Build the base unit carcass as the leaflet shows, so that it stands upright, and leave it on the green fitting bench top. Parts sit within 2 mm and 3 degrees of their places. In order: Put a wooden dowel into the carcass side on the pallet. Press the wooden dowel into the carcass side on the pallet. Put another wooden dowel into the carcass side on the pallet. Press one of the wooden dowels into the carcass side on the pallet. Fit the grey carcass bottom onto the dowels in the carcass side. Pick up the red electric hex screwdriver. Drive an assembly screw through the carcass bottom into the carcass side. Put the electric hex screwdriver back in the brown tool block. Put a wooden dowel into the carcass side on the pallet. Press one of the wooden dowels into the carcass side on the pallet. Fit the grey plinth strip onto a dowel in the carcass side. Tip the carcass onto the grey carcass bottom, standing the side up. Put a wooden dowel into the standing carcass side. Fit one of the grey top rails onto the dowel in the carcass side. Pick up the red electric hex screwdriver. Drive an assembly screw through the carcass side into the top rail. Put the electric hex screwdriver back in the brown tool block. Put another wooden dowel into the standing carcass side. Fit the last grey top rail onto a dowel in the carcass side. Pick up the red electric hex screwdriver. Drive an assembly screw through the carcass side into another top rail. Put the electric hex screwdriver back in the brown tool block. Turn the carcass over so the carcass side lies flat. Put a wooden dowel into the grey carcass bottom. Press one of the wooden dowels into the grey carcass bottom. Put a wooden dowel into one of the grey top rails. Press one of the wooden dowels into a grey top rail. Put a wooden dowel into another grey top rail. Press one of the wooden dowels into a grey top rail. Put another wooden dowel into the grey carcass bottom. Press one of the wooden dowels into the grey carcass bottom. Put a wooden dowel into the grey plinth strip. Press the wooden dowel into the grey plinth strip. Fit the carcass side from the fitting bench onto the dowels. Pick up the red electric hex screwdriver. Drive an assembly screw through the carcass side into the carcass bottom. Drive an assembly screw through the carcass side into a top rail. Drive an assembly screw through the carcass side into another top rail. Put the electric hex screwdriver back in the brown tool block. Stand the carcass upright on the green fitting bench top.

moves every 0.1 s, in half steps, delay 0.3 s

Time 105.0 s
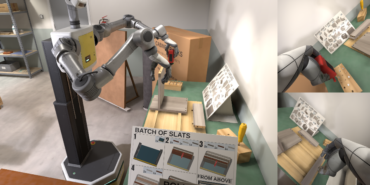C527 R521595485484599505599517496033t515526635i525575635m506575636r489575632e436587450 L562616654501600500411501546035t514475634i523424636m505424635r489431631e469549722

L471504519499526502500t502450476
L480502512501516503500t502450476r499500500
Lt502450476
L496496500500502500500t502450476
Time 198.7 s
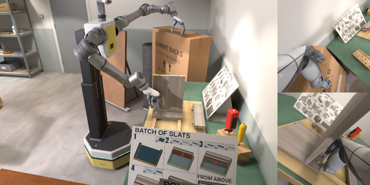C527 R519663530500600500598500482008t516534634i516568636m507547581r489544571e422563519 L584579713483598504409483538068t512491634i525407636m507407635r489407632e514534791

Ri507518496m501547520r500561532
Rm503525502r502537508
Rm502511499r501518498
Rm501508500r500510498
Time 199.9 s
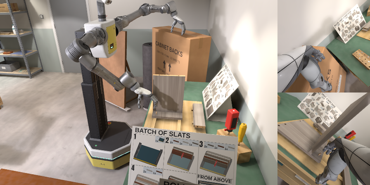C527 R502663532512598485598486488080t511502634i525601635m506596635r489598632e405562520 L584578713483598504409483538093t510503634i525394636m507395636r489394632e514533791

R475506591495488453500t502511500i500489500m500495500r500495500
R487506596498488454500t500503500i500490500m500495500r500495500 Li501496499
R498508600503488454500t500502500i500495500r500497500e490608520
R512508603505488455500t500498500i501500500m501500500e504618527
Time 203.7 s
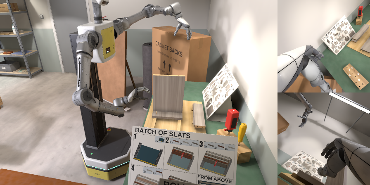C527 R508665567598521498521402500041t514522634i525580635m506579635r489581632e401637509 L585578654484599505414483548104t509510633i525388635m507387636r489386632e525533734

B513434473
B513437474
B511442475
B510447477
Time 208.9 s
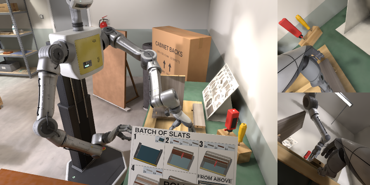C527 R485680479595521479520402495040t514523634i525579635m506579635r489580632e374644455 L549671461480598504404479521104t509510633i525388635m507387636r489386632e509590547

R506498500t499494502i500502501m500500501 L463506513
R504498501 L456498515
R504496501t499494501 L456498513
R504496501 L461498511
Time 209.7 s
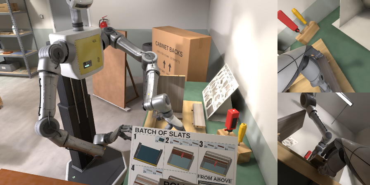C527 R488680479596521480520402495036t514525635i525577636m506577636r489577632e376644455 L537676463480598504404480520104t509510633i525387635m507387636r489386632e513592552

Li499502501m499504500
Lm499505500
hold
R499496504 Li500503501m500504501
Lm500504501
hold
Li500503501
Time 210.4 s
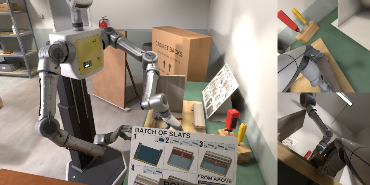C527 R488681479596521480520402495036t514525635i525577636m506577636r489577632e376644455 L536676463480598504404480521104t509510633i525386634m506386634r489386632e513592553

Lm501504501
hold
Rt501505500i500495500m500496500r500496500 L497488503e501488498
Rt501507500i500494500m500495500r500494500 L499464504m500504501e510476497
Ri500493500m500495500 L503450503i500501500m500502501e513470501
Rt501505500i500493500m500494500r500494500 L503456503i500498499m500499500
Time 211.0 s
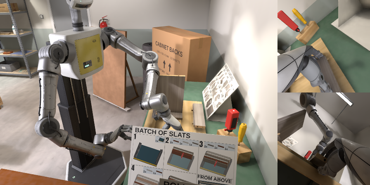C527 R488680479596521480520402495034t514525635i525576636m506576636r489576632e376644455 L535675464480598504404480521104t509510633i525389635m507388635r489386632e514591553

Rt501505500i500493500m500495500r500494500 L501468503m500497499
Rt501505500i500493500m500494500r500494500
Rt501505500i500499499m500494500r500494500 L499496502
Rt500501500m500494500r500494500
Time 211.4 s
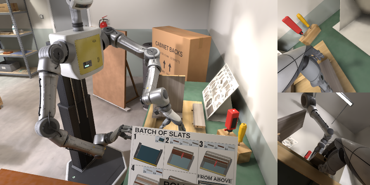C527 R488680479596521480520402495019t516533635i525568636m506568636r489568632e376644455 L536667464480598504404480520104t509510633i525388635m507389636r489386632e516585554

Rt501510497i499491497m500497498r500494500
Rt503530487i497480493m500491495
Rt507547473i496471487m499486492r500492497
Rt508551469i495469485m499484492r500490496 L501484509500502500500
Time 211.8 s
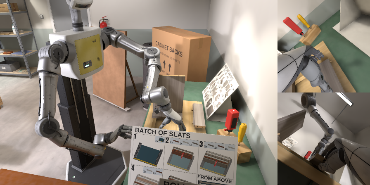C527 R488680479596521479520402495014t516535635i525565635m506565636r489562632e376644455 L536666463480598504404479520104t509510633i525388635m507387635r489386632e516585554

Rt507549469i496469484 L505460521500504500500
Rt507549470 L513436533498506499500
R499500504499500502500t507548470i495468484r501495498 L516418543498508499500e543448544
R501484503502500507500t507548470i495467483r501499499 L516408547500508500500e541436548
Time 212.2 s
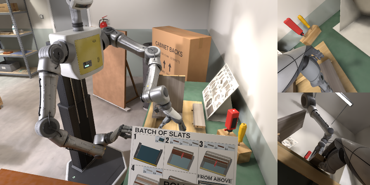C527 R488680479596520480520402495010t517538634i525564636m506565635r488557631e376644455 L536663465480598505405479522104t509510633i525388635m507387635r489386632e519583556

R504456500504500519500t507548470 L516406547502508501500
R515428495506502528500t507548470r500498499 L516404547501510503500
R526408493508502535500t507548470r500497499 L516402547499510502500
R539400494509500538500t507548470 L519404550500508500500e524442554
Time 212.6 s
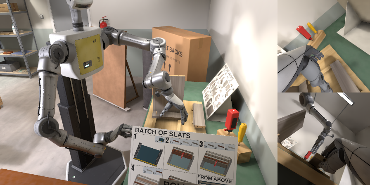C527 R489676479594526480526404494010t517538634i525564636m506565635r489556630e373642452 L540644474481598505406481528104t509510633i525388634m507387635r489386632e528570568

R548398493509500538500t507548470e504474474 L520408555502508501500e520440555
R555400491507500537500t507548470e530478473 L523414563499510502500e519446563
R557404490507498537500t506548470e560468461 L526424570499512502500
R564412490509498538500t506548470m500483491e591448447 L529434580500514500500
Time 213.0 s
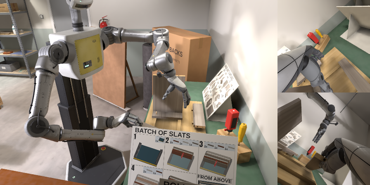C527 R496657477583553482551415488010t517538634i525564636m506565635r488556630e369635445 L544623485482598505408481534104t509510633i525388634m507387635r489386632e534557581

R568418490508500540500t506547471i494466482e613426441 L533448588500514500500
R573424490506500539500t506547471e625408443 L534458595500514500500
R575430488506500539500t506546471r500499500e627398455 L535464597500514500500
R579432485508500540500t506546471m498482490e624392467 L535468597500516500500
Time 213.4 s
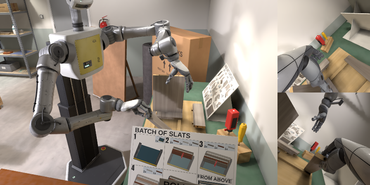C527 R510639474565575487573434483010t517539633i525564636m507565636r488556630e387624434 L551609501483598506412482543104t509510633i525388634m507387635r489386632e537549600

R581434484508500540500t506546471m498481490e619388480 L535470597499516502500
R577436485506500539500t506546472r501501500e612390494 L533470597499514502500
R568434486506502539500t505545472i493465481e603392506 L533468597500514500500
R553434491507502537500t505545472e586394510 L533470592500514500500
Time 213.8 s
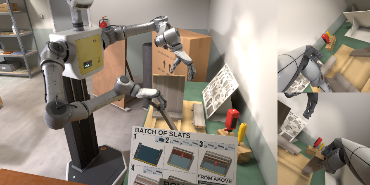C527 R527627470539592493590460481009t517540633i526564636m507566636r488556631e413601427 L559603522484598507417482553104t509510633i525388634m507387635r489386632e536544623

R537432493508500535500t505545472r500497499e571404515 L529472586500512500500
R521438495506500528500t505545473e554426516 L524476571500510500500
R505452498505500521500t505545473e535448514 L515482549500508500500
R497470497502500511500t505545473r500499500e522472511 L509488527
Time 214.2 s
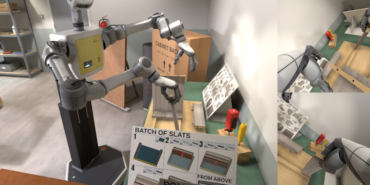C527 R538615468511599498597489479009t517540633i526564636m507566636r489557631e432579428 L566597543485598508423483562104t509510633i525388634m507387635r489386632e531541642

R497486497500500504500t505545473r500501500e510490506
R496496499t505545473e505500504 L496496499
Rt505545473e502500501 L496498499
Rt505545473r500497499
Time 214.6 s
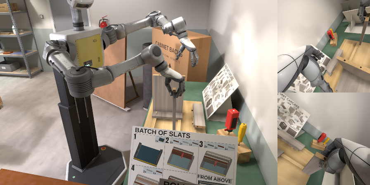C527 R539608468500600500598500479009t517540633i526564636m507566636r489556631e436571430 L569594550485599509426483565104t509510633i525388634m507387635r489386632e528539648

Rt505545473
Rt505545473i493465480
Rt505545473r501500500
Rt505545473i493464480r500501501 L494498498
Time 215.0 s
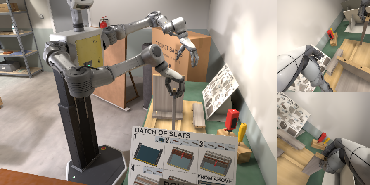C527 R539608468500600500598500479010t517540633i526564636m507566636r488556630e436571430 L569594550485598509426483565104t509510633i525388634m507387635r489386632e528540648

R495498496t505545473 L493498495
R495498496t505545473
Rt505545473r500502501
Rt505544473m499480489r500503501
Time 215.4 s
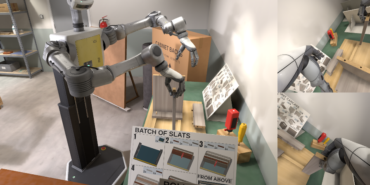C527 R539608468500600500598500479009t517540633i526564636m507566636r488556631e436571430 L569594550485598509426483565104t509510633i525388634m507387635r489386632e528540647

Rt505544473
Rt505544474
R486494518t505544473m495480489r501498499 L496498499
R474492544502502501500t505544473i493465480r501497499
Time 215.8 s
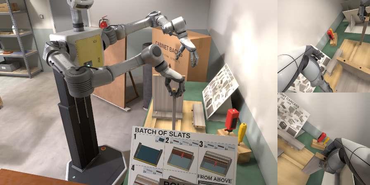C527 R539608468500600500598500479009t517540633i526564636m511566636r488558632e436571430 L569594550485598509426483565104t509510633i525388634m507387635r489386632e528540647

R463488567t505544474
R455486583504500501500t505544474
R452486591504500501500t505544474r500501500
R452486591503500503500t505544474
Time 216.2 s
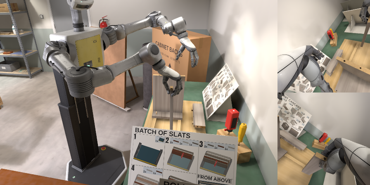C527 R534607476500600501598500478010t517539633i526564636m507566636r489557631e437571430 L569594549485598509426483565104t509510633i525388634m507387635r489386632e528540647

R453486589503502503500t505544474
R454488585503502503500t505544474r500498499e533492526
R464490572503500503500t505544474r500497499
R476494557t505544474
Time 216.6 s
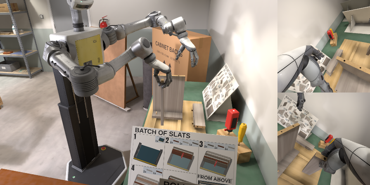C527 R524605496499600503597502477010t517539633i525564636m507566636r489558631e442572434 L569594550485598509426483565104t509510633i525388634m507387635r489386632e528540647

R486498546t505544474i494464479r500498500
R497500540501500503500t505544474r501500500
R503504537t505544474r501502501
R503504536t504544474r500503501
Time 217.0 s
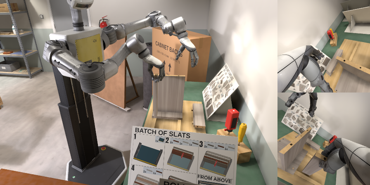C527 R519604510498600504597503477010t517539633i525564636m507566635r488556631e447571439 L569594550485598509426483565104t509510633i525388634m507387635r489386632e528540647

R501504535t504544474r500501500
R501502535t504544475r500501500
R503502536t504544475r501500500
R503504536t504544475r501498499
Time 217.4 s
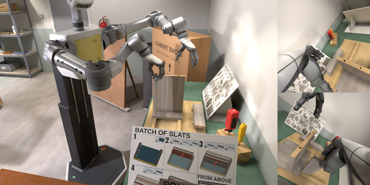C527 R520605518496600505597505477009t517539633i525564636m507566635r489557631e453572445 L569594550485598509426483565104t509510633i525388634m507387635r489386632e528540647

R502504533t504544475
R502502529t504544475r500499500
R500500517t504544475
R498498506t504544475
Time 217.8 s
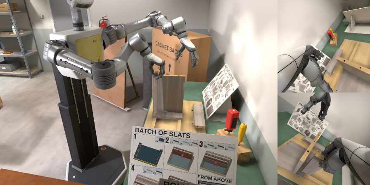C527 R522607526496600505597505477010t517539633i525564636m507566635r489557631e458573451 L569594550485598509426483565104t509510633i525388634m507387635r489386632e528540647

Rt504544475r500502500
Rt504544475
Rt504544475i494463479r501501500
R494500500507498498500t504544475r501497499
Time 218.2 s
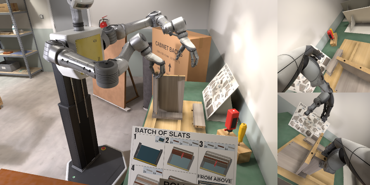C527 R522607528497600505597504477010t517539633i525564636m507566635r489557631e459573453 L569594550485598509426483565104t509510633i525388634m507387635r489386632e528540647

R491504501513496499500t504544475
R492504499511496500500t504544475
Rt504544475r500499500
R496498500502500501500t504544475
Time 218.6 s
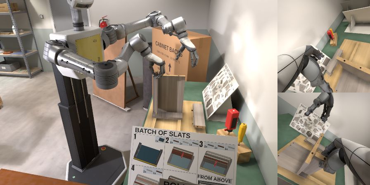C527 R522608529497599510598505479010t517539633i525564636m507566635r489557631e458575451 L569594550485598509426483565104t509510633i525388634m507387635r489386632e528540647

Rt504544475i494463478
R498498499t504544475r500501500
R501504496t504544475e500498500
R504512495502502501500t504544475i494463478
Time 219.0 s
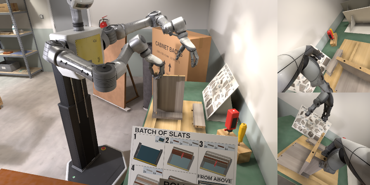C527 R521608529496599511598506480010t517539633i525564636m507565635r489556631e457576450 L569594550485598509426483565104t509510633i525388634m507387635r489386632e528540647

R502508494t504544475r501499500
Rt504544475r501498500
R496498499t503544475
Rt503544475r500501500
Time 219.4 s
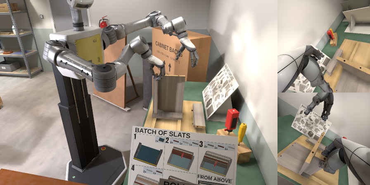C527 R522610528496599512597507479010t517539633i525564636m507565635r489557631e457576450 L569594550485598509426483565104t509510633i525388634m507387635r489386632e528540647

R496496500501500498500t503544475r500503501
Rt503544475r500502501
R496496499499500497500t503543476r501499500
Rt503543476
Rt503543476r501501500
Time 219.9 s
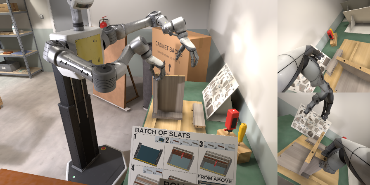C527 R522610528496599512598506479010t517539633i525564636m507565635r489557631e457577450 L569594550485598509426483565104t509510633i525388634m507387635r489386632e528540647

R496496500t503543476r500502501
Rt503543476r500501500
Rt503543476r501500500
Rt503543476
Rt503543476r500499500
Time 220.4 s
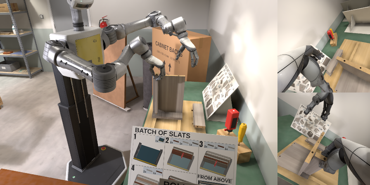C527 R522610528497599511598505479010t517539633i525564636m507565635r489557631e457576450 L569594550485598509426483565104t509510633i525388634m507387635r489386632e528540647

Rt503543476
R498498499500500500500t503543476r501500500
Rt503544475r501502501
Rt503544475
R496496499t503543476r500501500
Rt503543476
